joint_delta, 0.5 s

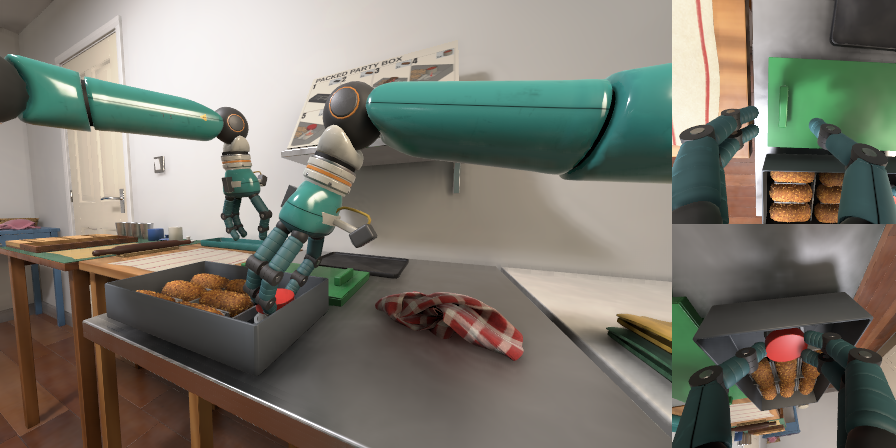R joints 107 15 -62 85 82 -79 -89, 409 218 49, -10 39 -91, -99 0 11, 37, tips 0 -26 145, 12 29 146, -12 26 146. L joints 90 90 -54 88 -88 84 -69, 576 432 100, 20 -1 -98, -2 -100 0, 56, tips 0 37 146, 12 -36 146, -12 -36 147. Torso joints 370. Base. Head 24 4. Camera 177 37 158, 91 40 -7, 40 -92 0

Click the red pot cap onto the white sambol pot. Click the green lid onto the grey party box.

R524504503501517493508485t500516495i500486497m500486496 L501500500500500501500500t500500500i500500500m500500500 B500500500
